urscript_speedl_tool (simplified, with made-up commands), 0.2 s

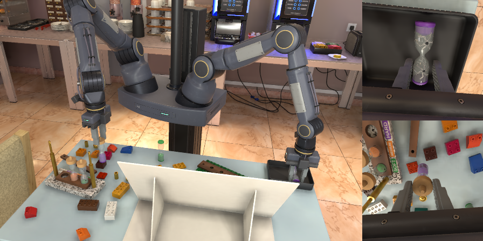R -282 592 923, 1 100 0, 35 0 94, 32. L 461 723 884, 0 100 0, 98 0 -18, 32. Base. Camera 742, 1 48 88, 100 -3 0

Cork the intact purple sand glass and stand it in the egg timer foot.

right: speedl(in_tool([0.187, -0.118, -0.024, 0.00, 0.00, 0.00]), a=5)
right: rq_move(254)
left: speedl(in_tool([-0.001, -0.001, -0.042, 0.00, 0.00, 0.00]), a=5)
left: rq_move(180)
set_base([0.000, 0.000, 0.00])
